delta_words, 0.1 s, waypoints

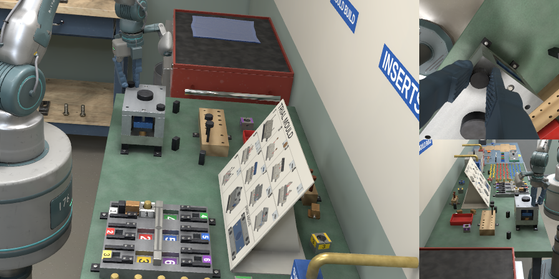R -155 813 1810, 8 100 4, 90 -9 42, 23. Base. Camera 967, 5 48 88, 99 -11 0

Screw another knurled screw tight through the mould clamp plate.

R right 2 near 4 cw 22 close 23 B500500500
